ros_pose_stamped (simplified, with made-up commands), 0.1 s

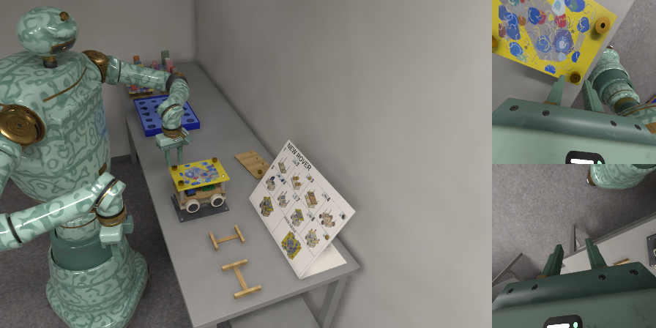R 373 -368 222, 1 0 -100, -26 97 0, 42. L 392 82 200, 0 0 -100, -74 -67 0, 33. Base. Camera 744 -973 1008, -6 80 -59, 99 12 6
right_pose: {position: {x: 0.3728, y: -0.3684, z: 0.2223}, orientation: {x: -0.131, y: 0.991, z: 0.001, w: 0.004}}
right_gripper: {position: 0.0422}
left_pose: {position: {x: 0.3915, y: 0.0823, z: 0.1998}, orientation: {x: -0.913, y: 0.408, z: 0.000, w: 0.000}}
left_gripper: {position: 0.0333}
base: {forward: 0.0000, left: 0.0000, turn_left: 0.000}

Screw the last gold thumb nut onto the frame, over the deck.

right_pose: {position: {x: 0.3727, y: -0.3681, z: 0.2225}, orientation: {x: -0.131, y: 0.991, z: 0.001, w: 0.004}}
left_pose: {position: {x: 0.4000, y: 0.0966, z: 0.2163}, orientation: {x: -0.955, y: 0.296, z: 0.001, w: -0.001}}
